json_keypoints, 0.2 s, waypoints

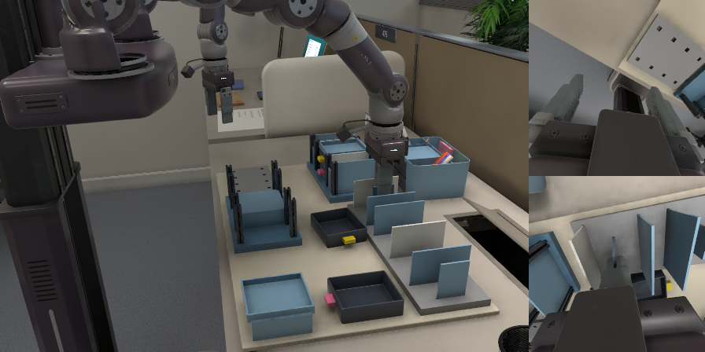R 565 -58 84, 0 1 -100, 1 -100 -1, 2. L 242 340 176, -1 -1 -100, 34 -94 1, 94. Base. Camera 194 -982 534, 11 92 -39, 99 -14 -5
{"right": {"points": [564.7, -58.9, 204.0, 564.5, -46.6, 84.1, 564.6, -68.5, 83.9]}, "left": {"points": [242.5, 341.1, 296.0, 261.2, 286.5, 176.3, 222.0, 393.6, 175.7]}, "base": [0.0, 0.0, 0.000]}

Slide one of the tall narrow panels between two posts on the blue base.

{"right": {"points": [554.5, -56.4, 264.0, 554.7, -46.1, 144.0, 554.7, -66.2, 144.0]}, "left": {"points": [242.4, 341.4, 295.1, 261.3, 286.7, 175.5, 222.4, 393.9, 174.7]}, "base": [-0.6, 0.9, 0.001]}
